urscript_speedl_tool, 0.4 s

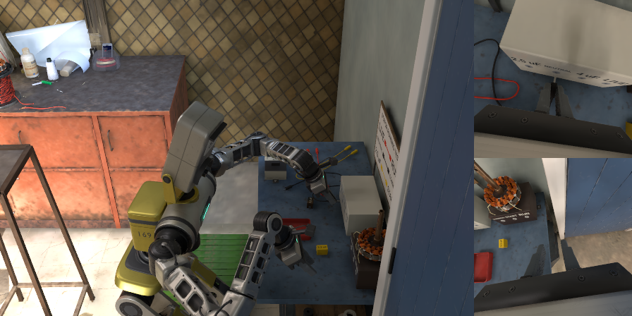R 167 1120 1058, 57 82 3, 4 0 -100, 31. L 302 1255 1512, 54 84 -2, -4 0 -100, 11. Base. Camera 2090, -2 57 82, 100 4 0

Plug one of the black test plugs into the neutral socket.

speedl(in_tool([0.000, 0.000, 0.000, 0.00, 0.00, 0.00]), a=5) # right
rq_move(183) # right
speedl(in_tool([0.019, 0.000, 0.014, 0.00, 0.00, 0.00]), a=5) # left
rq_move(255) # left
set_base([0.000, 0.000, 0.000])
